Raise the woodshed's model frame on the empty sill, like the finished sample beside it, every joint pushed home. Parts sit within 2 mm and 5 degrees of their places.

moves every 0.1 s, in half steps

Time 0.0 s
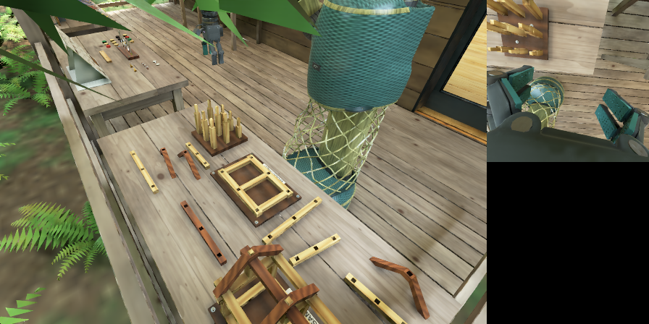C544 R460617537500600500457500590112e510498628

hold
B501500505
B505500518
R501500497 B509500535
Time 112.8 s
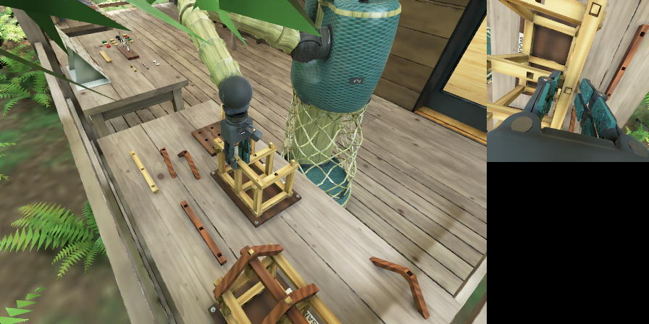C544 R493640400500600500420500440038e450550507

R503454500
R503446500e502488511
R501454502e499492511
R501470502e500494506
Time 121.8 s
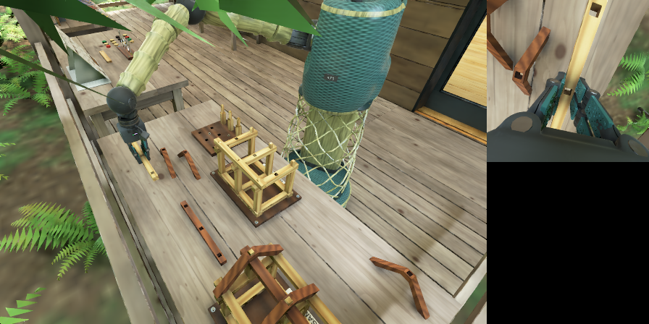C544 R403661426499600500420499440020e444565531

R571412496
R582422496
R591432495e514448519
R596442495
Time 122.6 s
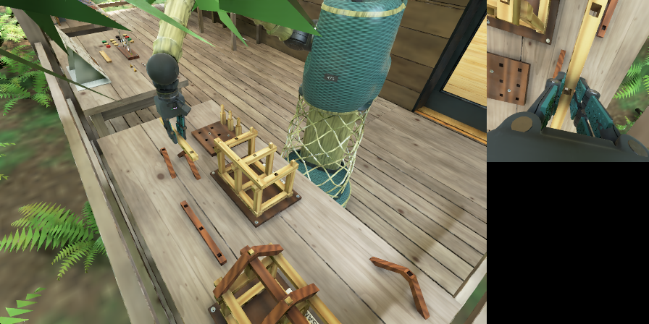C544 R443636424499600500420499440020e452541538

R608472496
R607474495
R610474495e527466490
R610474495e526468489
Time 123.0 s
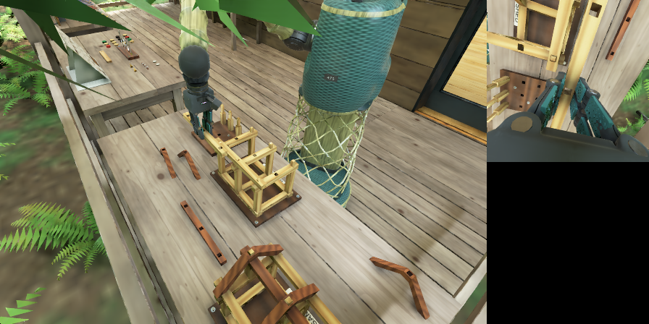C544 R463631423499600500420499440020e457533536

R608474496e528468485
R610474495e533466482
R610476495e537466480
R610474495e537466477
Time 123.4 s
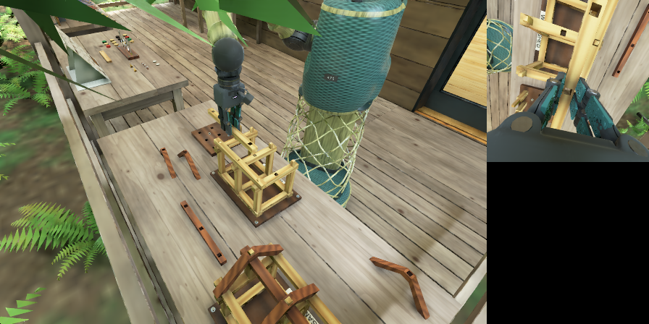C544 R486626422499600500420499440020e465525533

R610478495e538470474
R607486495e541472472
R606502496e540478466
R597520496e537486461
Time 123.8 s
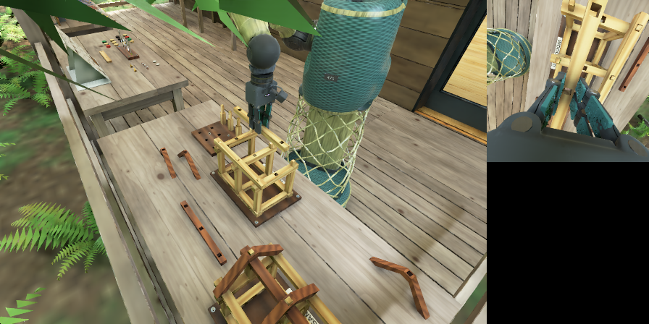C544 R510623422499600500420499440020e474519526

R571540496e525500461
R546554498e514512465
R521550499
R507534500
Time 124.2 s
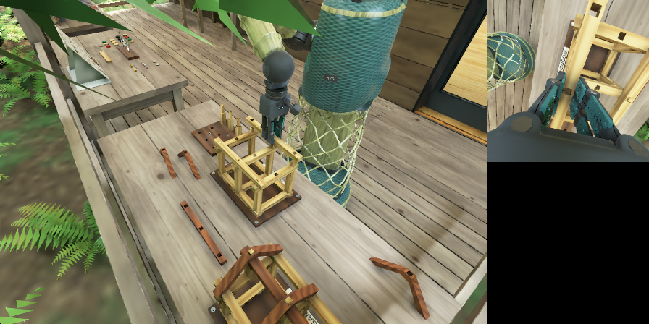C544 R521634421499600500420500440020e478520518

R503516501
hold
hold
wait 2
R500504500
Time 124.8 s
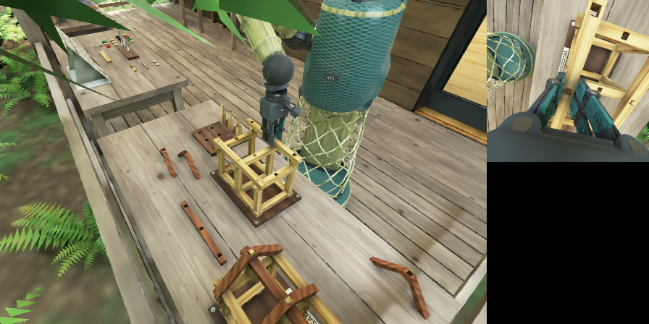C544 R521636421499600500420500440020e478520517

R500508500
R500510500
R500510500
R500506500
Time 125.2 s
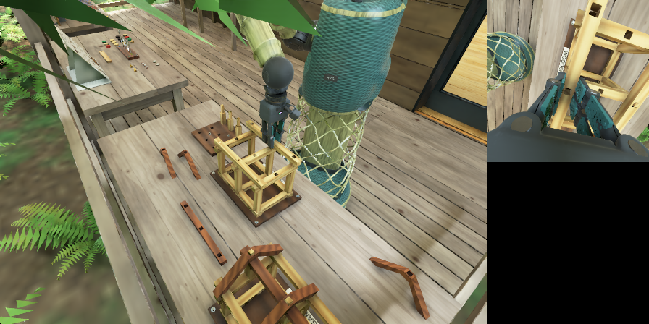C544 R521638421499600500420500440020e478521517

hold
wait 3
R498502501
hold
R498502501500500500500
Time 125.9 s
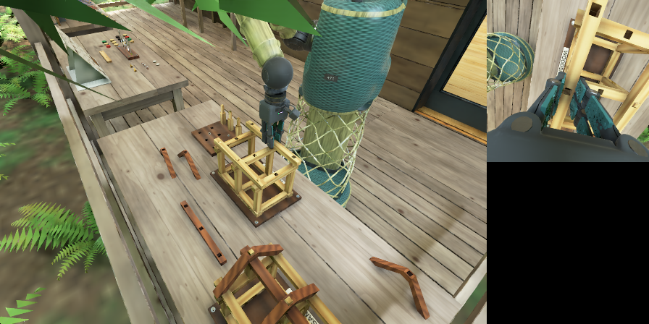C544 R521638421500600500420500440020e478521517

hold
hold
R500514500
R500528500
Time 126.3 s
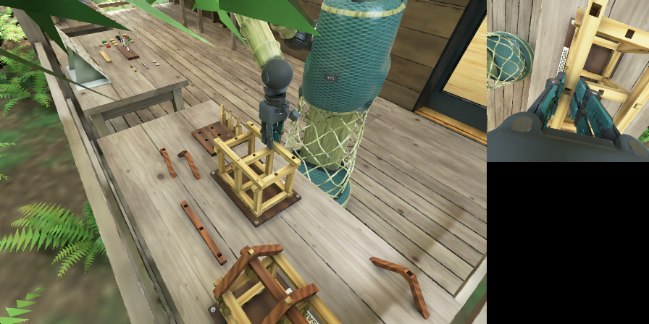C544 R520639421499600500420499440020e478521516

R500532500
R500528500
R500518500
hold
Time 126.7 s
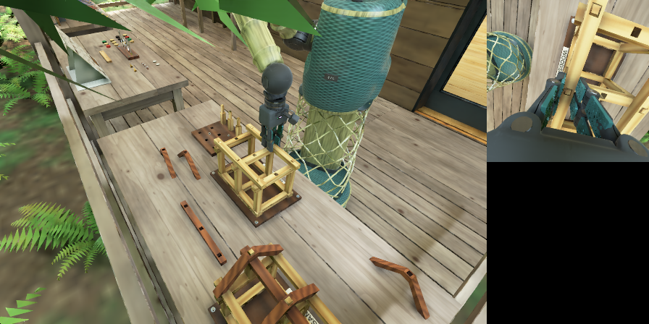C544 R521642421499600500420499440020e478522515

hold
R499510503
R500504504500500500518e495504503
R499502503e494504501
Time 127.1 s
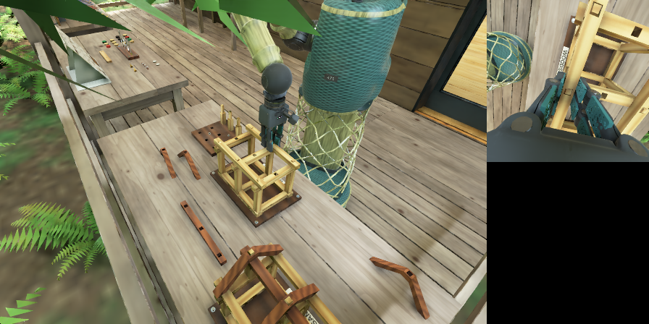C544 R520642421499600499420499440030e478523515

hold
hold
hold
hold
hold
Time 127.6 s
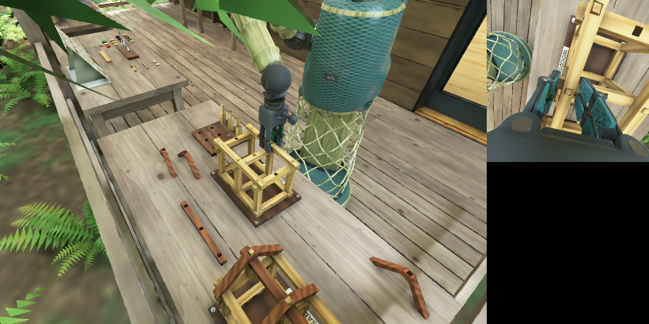C544 R520642421499600500420499440038e477523515

R497486507
R491470515
R474460537
R458462557e469484571
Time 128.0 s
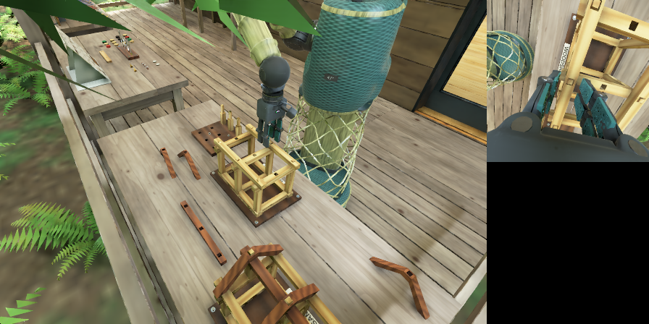C544 R518637425499600500420499440038e476520521

R455476561e464492572
R462496552502500499462e470500554
R477514531503500501500e483506525
R490520511
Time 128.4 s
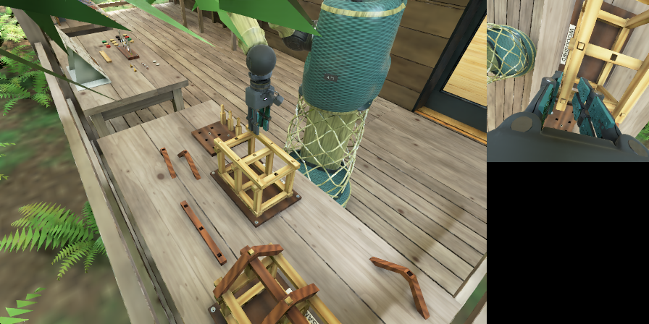C544 R510635436500600500420500440030e469519533

R499516503
hold
hold
hold
hold
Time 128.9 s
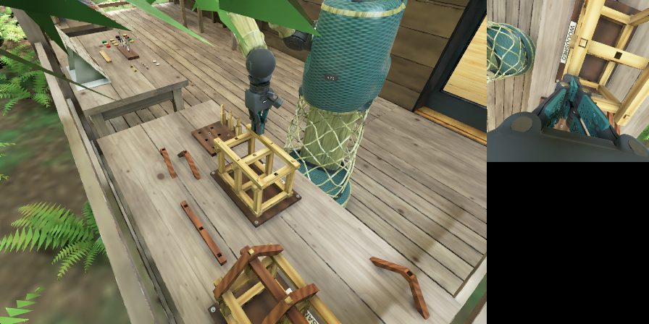C544 R509637436499600500420500440000e469520533

R501512497
R502522496
R501524494
R500528496
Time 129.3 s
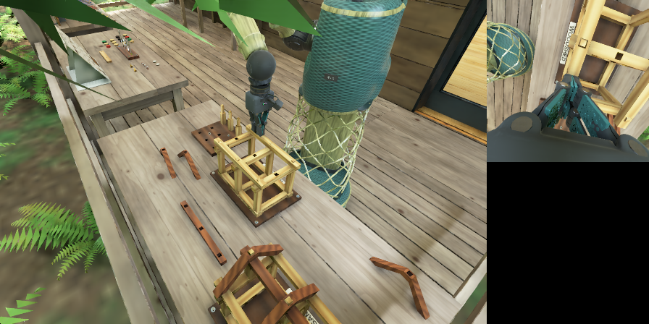C544 R510639436499600500420499440000e470520531

hold
R499530498
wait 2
R499518498
R500506500500500500524
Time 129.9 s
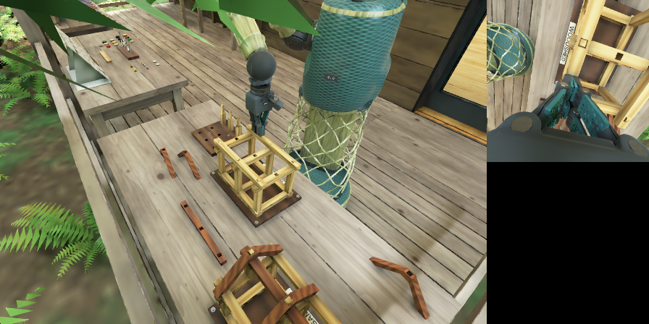C544 R510639436499600500420499440000e470520531

R500496500
R501486502e494500509
R501488502e494500509
hold
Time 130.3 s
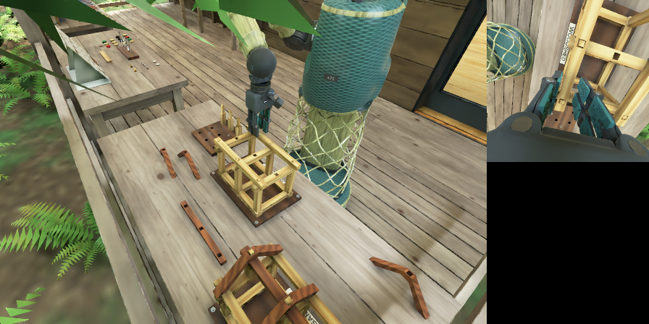C544 R510637436499600500420499440030e469520532

hold
R502498499
hold
hold
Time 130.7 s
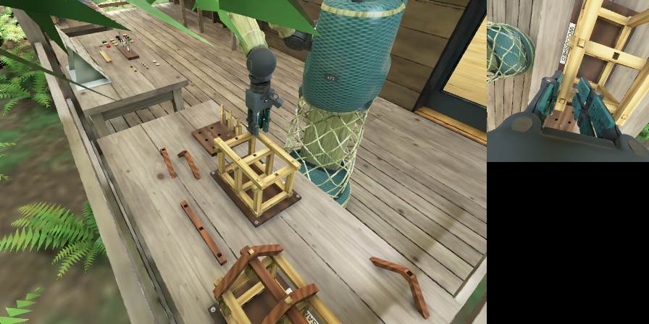C544 R510637436499600500420499440030e470520532

R499488506
R494476513
R485474537
R475482562
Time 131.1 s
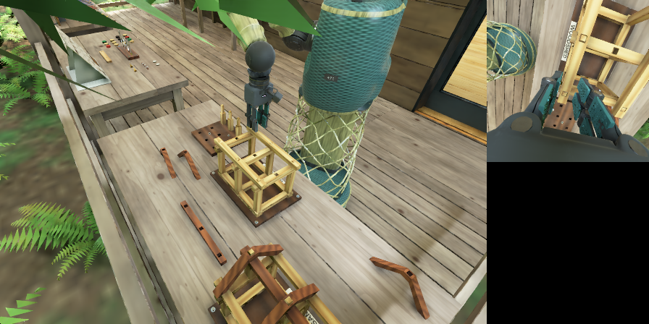C544 R509633438499600500420499440030e469518538

R464492582e466502585
R460502591502500499508e460510595
R458510595e463514596
R460516591e466518594
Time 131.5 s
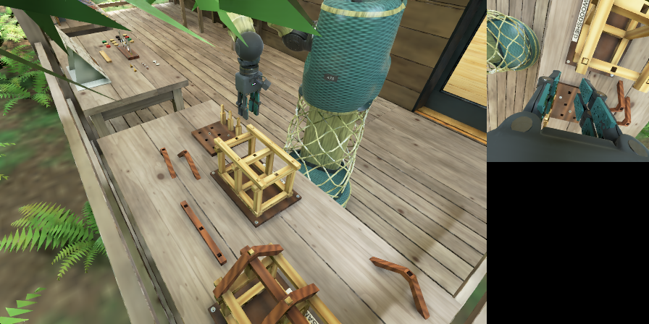C544 R500633458500600500420500440038e461519558

R462530587e467524584
R465550580
R472570565501498502500
R478584549e475534516
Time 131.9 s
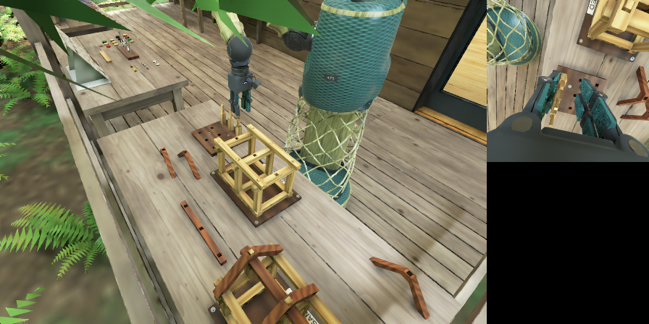C544 R492643476500600500420500440038e454525573

R487594532e475536487
R494598520e480532468
R496590509
R499574503500500500500
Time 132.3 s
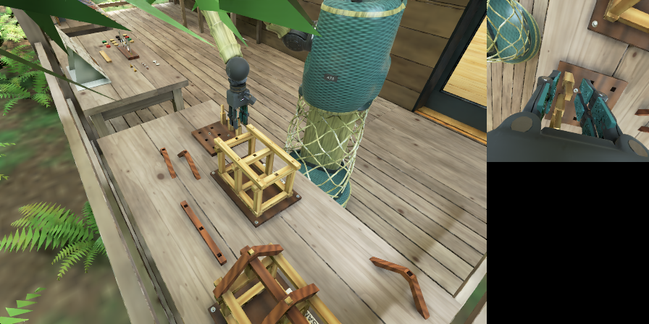C544 R490663481500600500420500439038e450532567

R503552501
R503532501
R500514500e494510494
hold
